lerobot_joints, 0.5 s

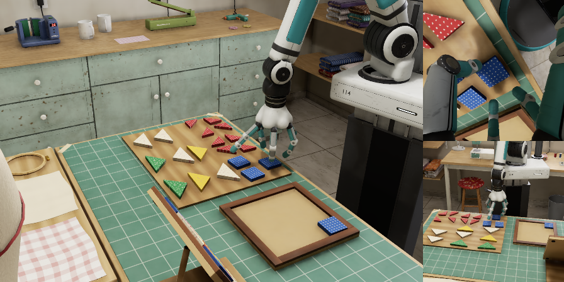R joints 29 23 139 0 18 -105, 352 -163 61, 0 0 -100, 24 97 0, 67, tips 0 -42 147, 112 -37 129, 24 34 147, -24 33 147, -113 -37 129. Torso joints 767. Base. Camera 1314 585 727, -61 -64 -47, -73 69 1
{"j1.pos": 29.3, "j2.pos": 22.7, "j3.pos": 139.3, "j4.pos": -0.1, "j5.pos": 18.1, "j6.pos": -105.4, "grip.pos": 42, "thumb_x.pos": 0.0, "thumb_y.pos": -41.9, "thumb_z.pos": 147.0, "index_x.pos": 112.2, "index_y.pos": -36.7, "index_z.pos": 129.2, "middle_x.pos": 24.1, "middle_y.pos": 33.6, "middle_z.pos": 147.0, "ring_x.pos": -24.2, "ring_y.pos": 33.5, "ring_z.pos": 146.8, "little_x.pos": -112.9, "little_y.pos": -36.5, "little_z.pos": 129.1, "t1.pos": 767.4, "forward.pos": 0.0, "left.pos": 0.0, "turn_left.pos": 0.0}

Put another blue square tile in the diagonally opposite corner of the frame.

{"j1.pos": 29.2, "j2.pos": 28.4, "j3.pos": 138.1, "j4.pos": -0.2, "j5.pos": 13.6, "j6.pos": -105.2, "grip.pos": 42, "thumb_x.pos": 0.0, "thumb_y.pos": -42.6, "thumb_z.pos": 147.0, "index_x.pos": 112.1, "index_y.pos": -36.2, "index_z.pos": 129.4, "middle_x.pos": 23.9, "middle_y.pos": 33.3, "middle_z.pos": 146.9, "ring_x.pos": -24.6, "ring_y.pos": 33.2, "ring_z.pos": 146.7, "little_x.pos": -113.3, "little_y.pos": -37.1, "little_z.pos": 128.7, "t1.pos": 767.4, "forward.pos": 0.1, "left.pos": 0.0, "turn_left.pos": 0.0}
